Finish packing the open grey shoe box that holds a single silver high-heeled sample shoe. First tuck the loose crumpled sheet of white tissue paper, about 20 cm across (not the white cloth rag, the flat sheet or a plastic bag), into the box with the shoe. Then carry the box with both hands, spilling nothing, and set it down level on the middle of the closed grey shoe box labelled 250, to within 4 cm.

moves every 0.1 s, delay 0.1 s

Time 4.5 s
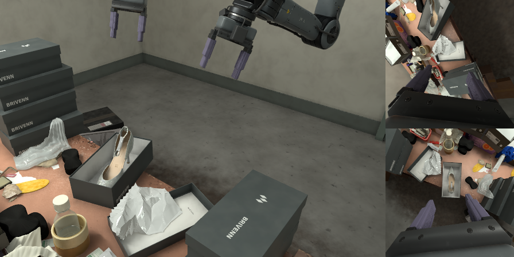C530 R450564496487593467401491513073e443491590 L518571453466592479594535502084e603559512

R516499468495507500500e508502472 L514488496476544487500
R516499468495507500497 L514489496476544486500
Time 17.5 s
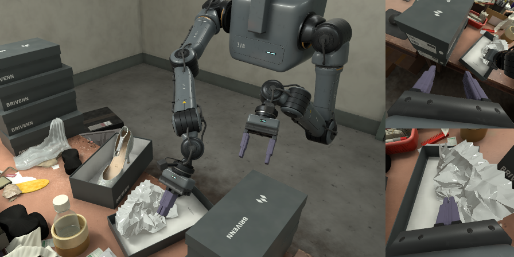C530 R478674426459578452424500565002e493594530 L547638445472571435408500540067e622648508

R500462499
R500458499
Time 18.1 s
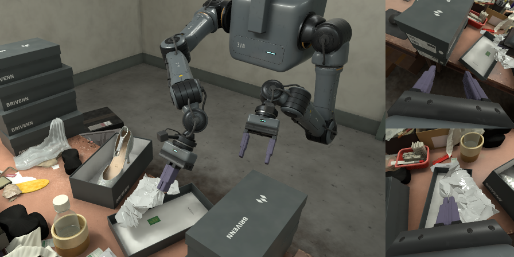C530 R479648425459577452424500565002e485583531 L547638445471571435408500540067e622648508

R501458499
R501459499
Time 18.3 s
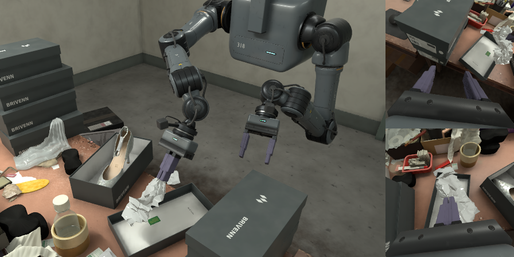C530 R479639425459578452424500565002e484578530 L547638445471571435408500540067e622648508

R501463499
R501472500
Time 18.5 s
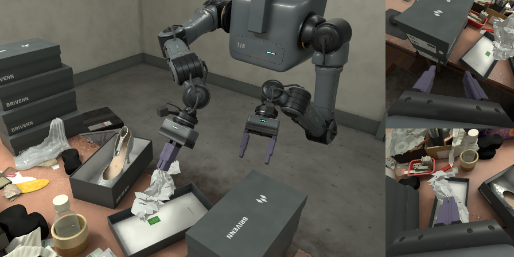C530 R480630425459578452424500565002e484574529 L547638445471571435408500540067e622648508

R501482500
R500491500
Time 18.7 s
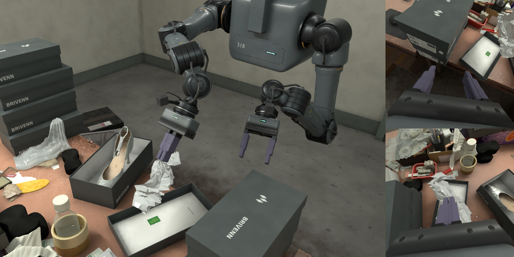C530 R480623425459578452424500565002e484571529 L546638445472571435408500540067e622648508

hold
hold
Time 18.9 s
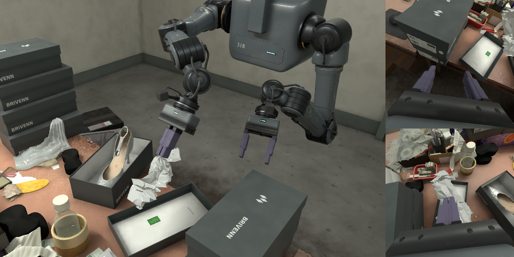C530 R480621425459578452424500565002e485569528 L547638445472571435408500540067e622648508

hold
hold
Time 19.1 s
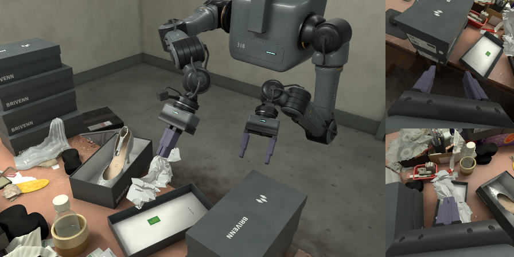C530 R480621425459578452424500565002e485569528 L547638445472571435408500540067e622648508

hold
R499501500
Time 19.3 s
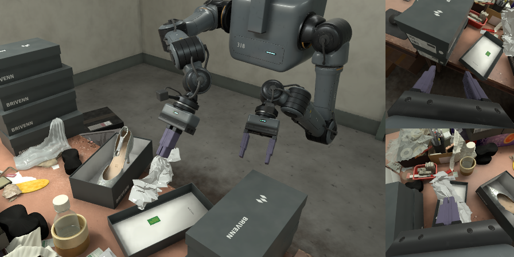C530 R480621425459578452424500565002e485569529 L547638445472571435408500540067e622648508

hold
hold
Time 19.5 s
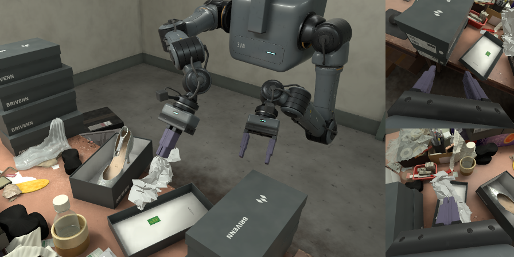C530 R480621425459578452424500565002e485569529 L547638445472571435408500540067e622648508

hold
R499500501 L499500500500500500497
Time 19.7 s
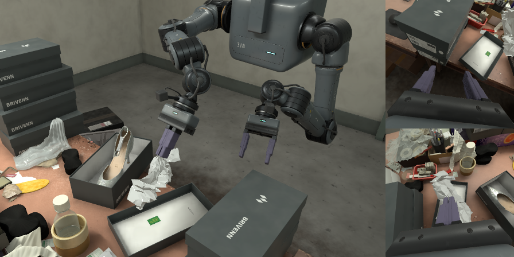C530 R480621425459578452424500565002e484569529 L546638445472571435408500540067e622648508

R491500509501498499500 L495500500
R482500517502497498500 L491501501
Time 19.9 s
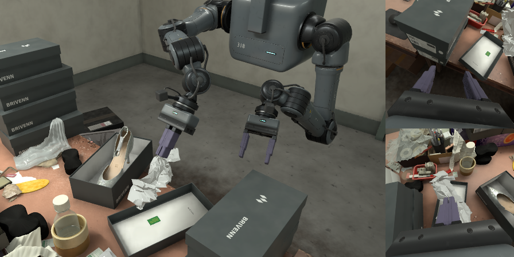C530 R479621426459578452424500564002e484569529 L546638445472571435408500540067e622648508

R472500526502495498500 L485501502
R467500531503494498500 L482501503501500500495
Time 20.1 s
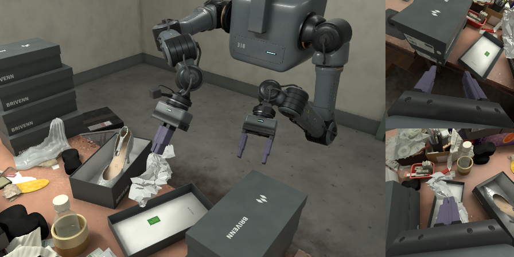C530 R473621432463579452421500561002e475571535 L543638445472571435408500540064e620648505

R464500534504493498500 L478502503
R465501534504493498500 L475502503501499500496
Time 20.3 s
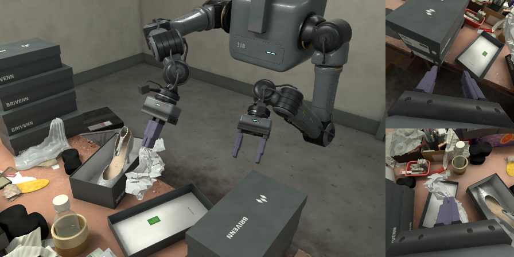C530 R467621438465581452419500558002e470571539 L540639446472571436408500540059e618648504

R465501533503494498500e467498535 L474502502
R465500533503494497500e469491536 L473502503501499499497
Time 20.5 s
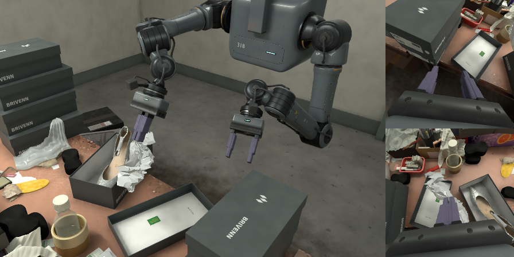C530 R459621445469582453416499554002e462572546 L534639447472572436408500539055e615647501

R464500534504493497500e474486535 L474502504
R465501534504493498500e477490535 L473502504501500500496
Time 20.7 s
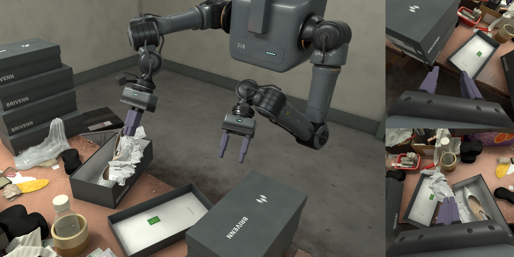C530 R452621453473584453413500550002e456570554 L528640447473572436408500539052e610647498

R468508531504493497500e481498533 L474502502
R471518528505494497500 L474503503501499500497
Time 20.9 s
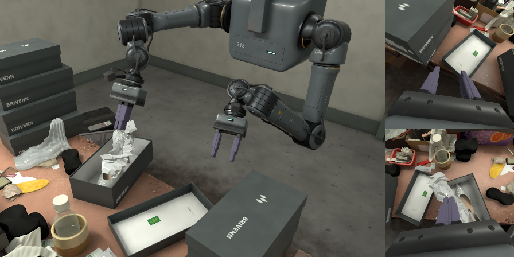C530 R444622460477586454411500545002e451568562 L522640448473573437408500539048e606645495

R479528520506496497500 L474502504
R489538511507499497500 L473502503501500500496
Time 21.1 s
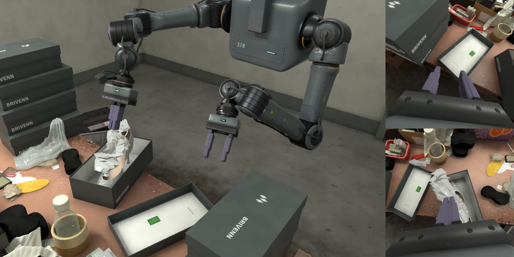C530 R437628467482589458409500541002e447570569 L514641450474573437407500538045e599642491

R496542503507500497500 L474502502
R499542499506500497500 L474502503501499500496
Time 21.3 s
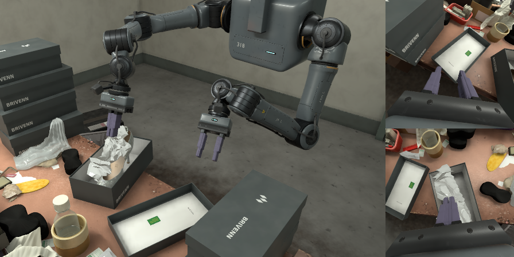C530 R436635468483591462409500541002e448572568 L510641450474573437407500538041e597641489

R499539495505500498500 L474502503
R497533491503500499500 L474502504
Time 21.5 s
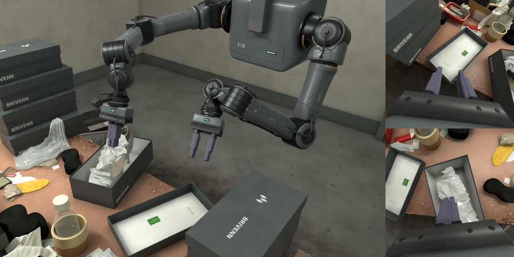C530 R436645468486593466409501541002e450575565 L504641451475574437407500537037e592639487

R496527487 L476502503501500500500
R495524484498500501500 L478502502501500499496
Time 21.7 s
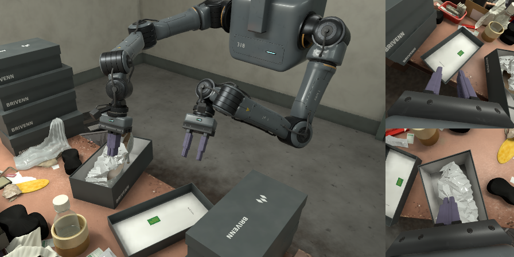C530 R435652465486594468409501541002e453577561 L499642452475574437407500537037e588636485

R494523483 L481502502
R494521482498500501530 L485501503
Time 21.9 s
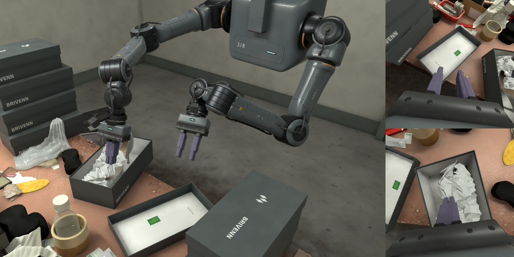C530 R434657462486593467409501541002e455579557 L494642452476575438407500536033e584634483

R496518483498500501500 L490500502
R497515487498500501500 L493500500
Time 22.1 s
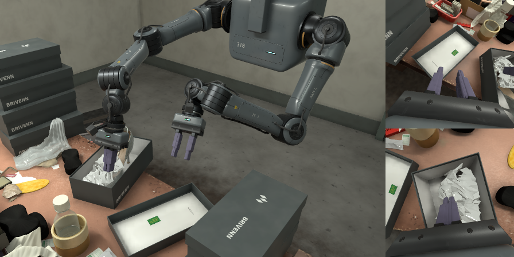C530 R433661458485593466409501541002e459581553 L491642453476575438407500537033e581632482

R498508493
L499501501501499500500
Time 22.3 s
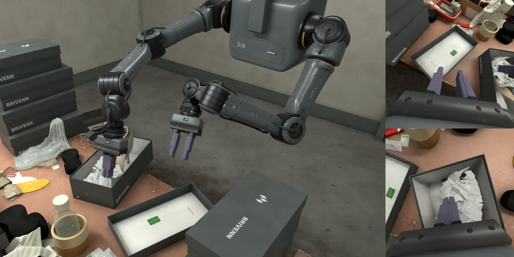C530 R432664455485592465409501541008e462583550 L490642453476575438407500537033e580631481

hold
L500500500500500500500
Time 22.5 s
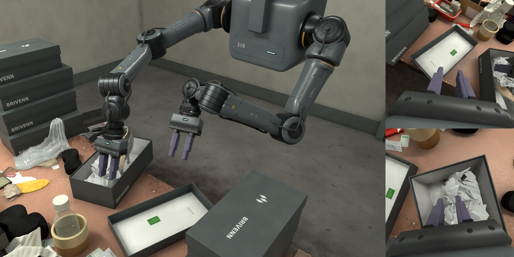C530 R432664455485592464409501541032e462583549 L489643453476575438407500536033e580631482

hold
hold
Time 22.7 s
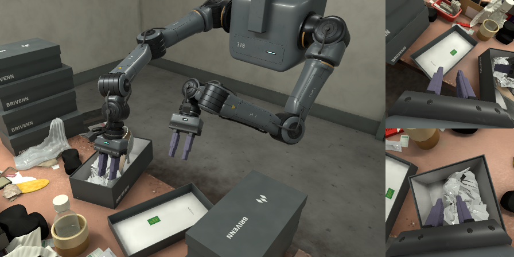C530 R432664455485592464409501541032e462583549 L489643453476575438407500536033e580631482

hold
hold
R501488503 L490501501
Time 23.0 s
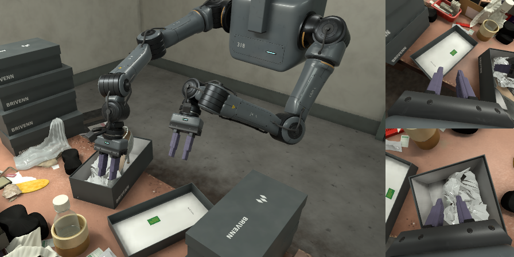C530 R432664455485592464409501541032e462583549 L490643453476575438407500536033e580631482

R502475506 L477502503501499500500
R499463509 L464502504
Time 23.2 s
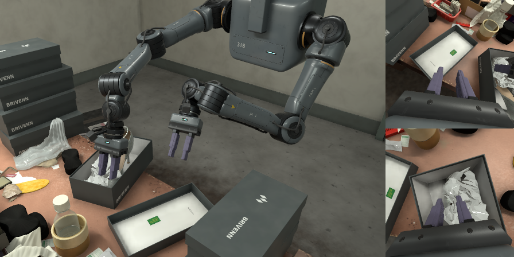C530 R433663456485592464409501541032e461582550 L488643453476575438407500536033e579630481

R495459514499500501500 L456503506501499500500
R486468516494498503500 L453503506502499500500
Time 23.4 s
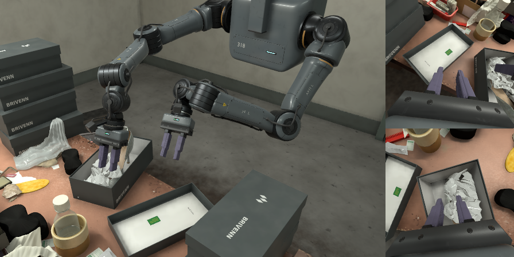C530 R432652458484592464409500541032e455577557 L478644454477576439406500535033e569622478

R476483518489496504500 L452503507
R469495520487495505500 L454504507502500500500
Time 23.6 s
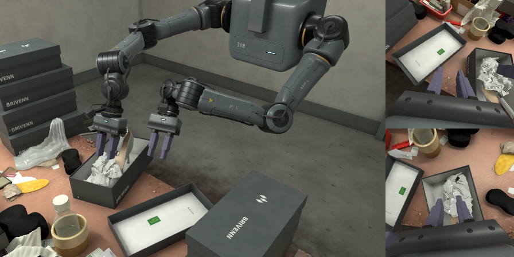C530 R430647461483590460408500540032e452577561 L470644455478576439406500534033e564618478

R468500519486495505500 L459503506502499500500
R475501514489496504500 L469502504
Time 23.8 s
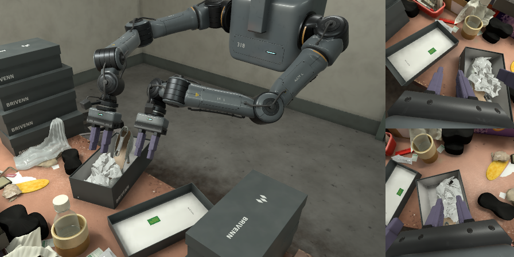C530 R421645467480584449407500536032e445580578 L458645457479577440406500533033e552605480

R483501509493498503500 L480501502
R492501503496499501500 L491501501
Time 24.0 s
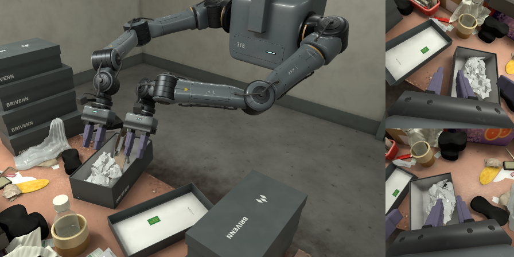C530 R417646469479580443406500534032e445580581 L453646458479577440405500533033e550602481

L497500500
hold
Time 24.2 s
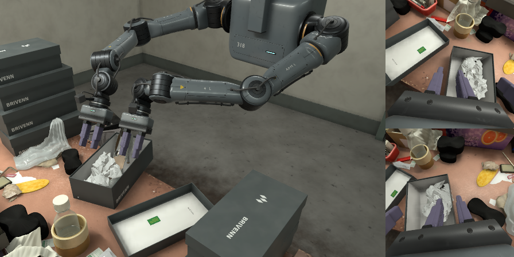C530 R415646470479578441406500533032e444581584 L450646458479577440406500533033e548600482

hold
hold
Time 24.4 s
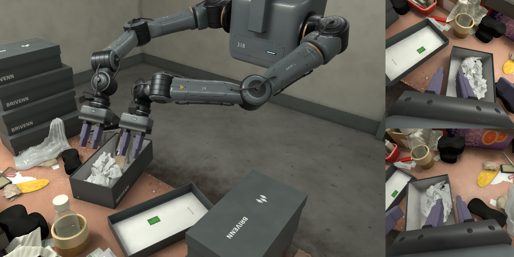C530 R415646470479578440406500533032e444581584 L450646458479577440406499533033e548600482

hold
R499509497 L499509497500500499500
R497518493 L497518494
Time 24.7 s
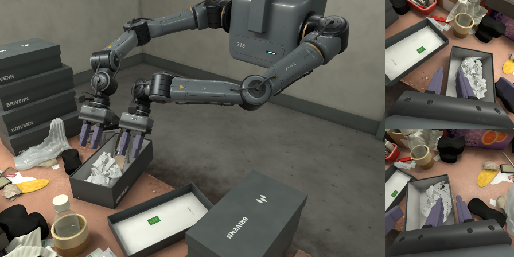C530 R415646470479578440406500533032e444581584 L450646458479577440406499533033e548600482

R497522492 L496522493
R497522493 L497522494
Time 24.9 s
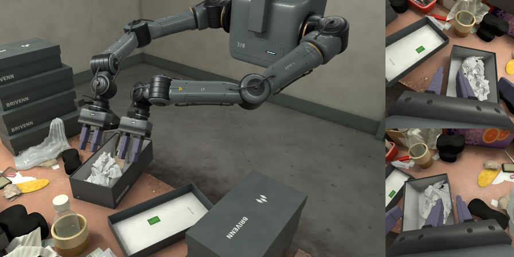C530 R414650469479578441406500533032e445583582 L449650457480578440406500533033e547599483

R498522496 L498521495
R499519497 L499519496
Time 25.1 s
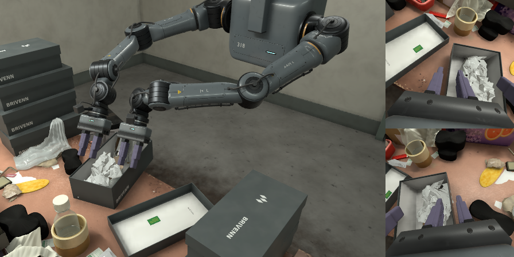C530 R414655467479578441406500533032e446585580 L449655455479578440406500533033e546598484

R500517498 L499517498
R499513498 L499514499
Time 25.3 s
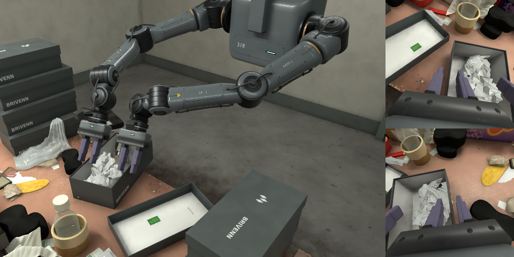C530 R413659466479578441405500533032e447587578 L448659454479578440406500533033e546598485

R499507499
R500502500 L500502500
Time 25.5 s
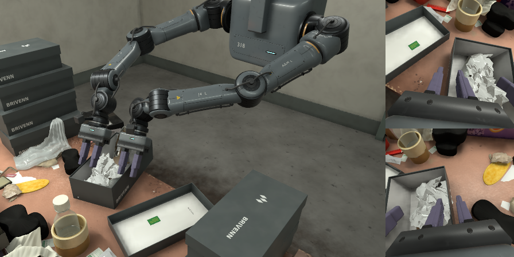C530 R413662466479578441406500533032e448588577 L448662454479578440406500533033e545598486

R500500500
R500500500500500500494 L501500499500500500494
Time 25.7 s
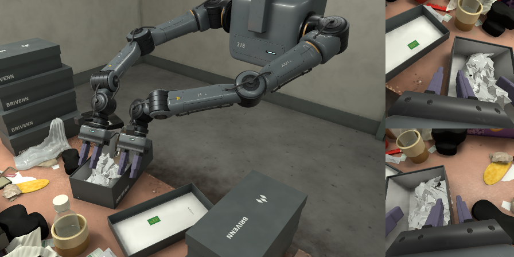C530 R413663466479578440406500533032e448588577 L448663454479578440406500533033e545599486

L500500500
hold
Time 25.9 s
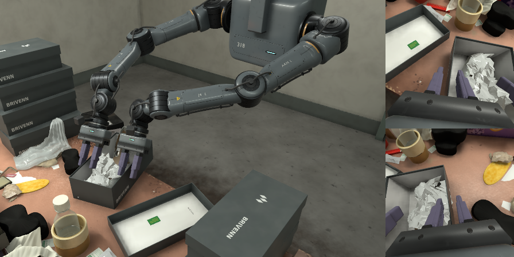C530 R413663466479578441406500533032e448589577 L448663454479578440406500533033e545599486

hold
R500500500500500500494 L500500500500500500494
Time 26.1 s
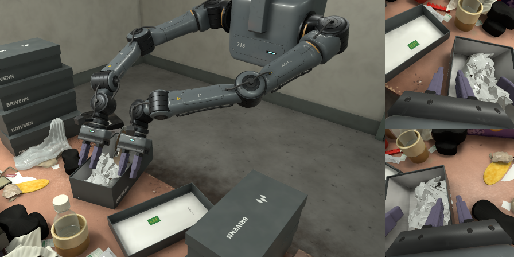C530 R413663466479578440406500533030e448589577 L448663454479578440406500533027e545599486

R500500500500500500494
R500500500500500500494 L500500500500500500494
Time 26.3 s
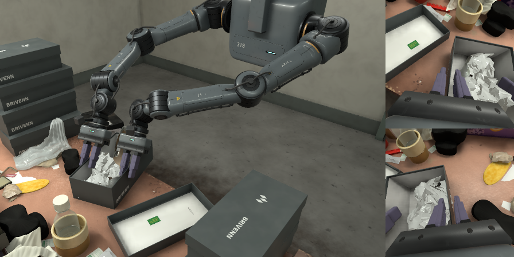C530 R413663466479578440406500533024e448589577 L448663454479578440406500533021e545599486

R500500500500500500494
R500500500500500500494 L500500500500500500495
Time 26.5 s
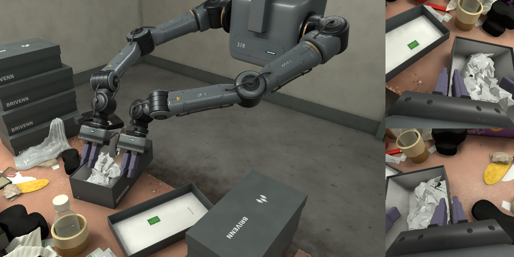C530 R413663466479578440406500533014e448589577 L448663454479578440406500533015e545599486

R500500500500500500495
R500500500500500500496 L500500500500500500497
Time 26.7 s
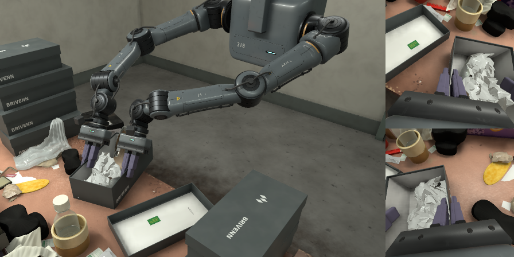C530 R413663466479578440406500533012e448589577 L448663454479578440406500533010e545599486

R500500500500500500497
L500500500500500500497
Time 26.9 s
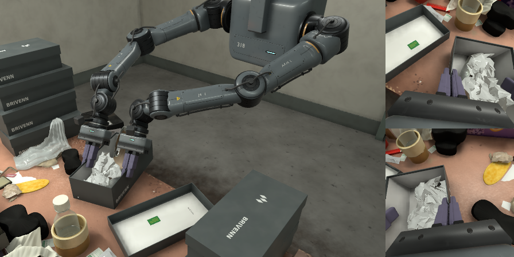C530 R413663466479578440406500533007e448588577 L448663454479578440406500533007e545599486

hold
hold
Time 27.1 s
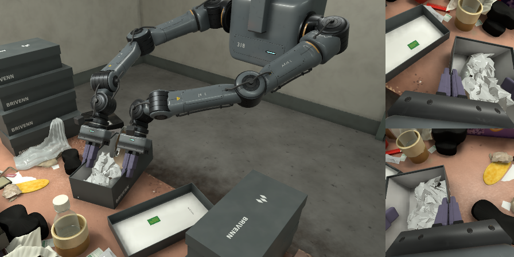C530 R413663466479578440406500533006e448588577 L448663454479578440406500533007e545599486

hold
R500488500 L500488500
R501475500 L500475499
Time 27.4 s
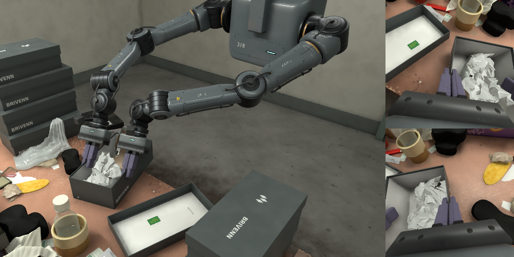C530 R413663466479578440406500533006e448588577 L448663454479578440406500533007e545599486

R500463498500501500500 L499463497500501500500
R501457498500503500500 L500457495501502500500
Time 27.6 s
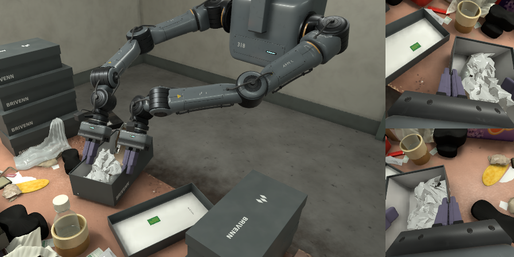C530 R414658466479578441406500533006e447586578 L449658454479578440406500533007e546598484

R503453498500504500500 L501453493500503500500
R504452497500505500500 L502452491500505499500
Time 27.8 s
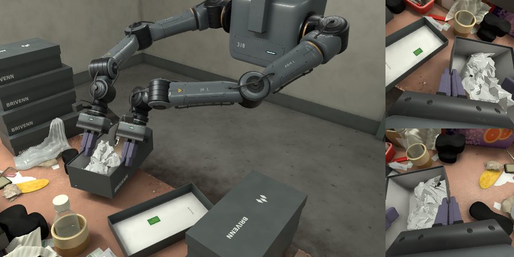C530 R414648466478578441406500535006e446582579 L449649453478578441406500535007e547597481

R505453497500505499500 L502452490500505499500
R506453495500505500500 L503452488500505500500
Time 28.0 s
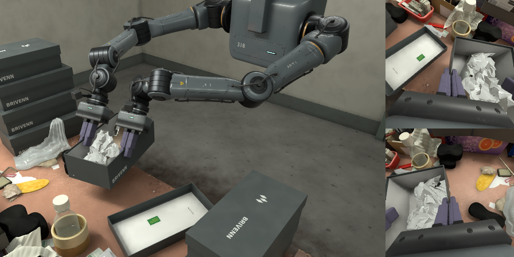C530 R415635465475578442408499539006e445576578 L449636451476578442408500539007e548595478

R511455491500506500500 L507455483500505500500
R517459485500506500500 L513459478500506500500
